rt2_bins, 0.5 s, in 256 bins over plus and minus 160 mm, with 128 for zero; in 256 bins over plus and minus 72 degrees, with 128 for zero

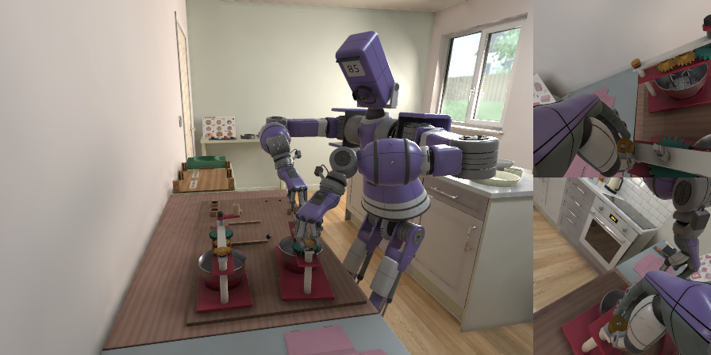R 447 88 177, 0 -1 -100, -4 100 -1, 18, tips 14 29 124, 24 63 126, 7 62 125, -10 42 56. L 533 301 176, -1 1 -100, -97 -26 1, 19, tips 16 -29 124, 24 -63 125, 6 -64 125, -10 -42 56. Base. Camera 913 870 542, -40 -88 -28, -91 41 0

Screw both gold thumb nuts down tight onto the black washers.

0 127 128 127 128 128 61 248 128 128 128 128 128 128 128 128 128 128 128 128 128 128 128 128 128 61 245 128 127 128 128 128 128 128 128 128 127 127 127 128 128 128
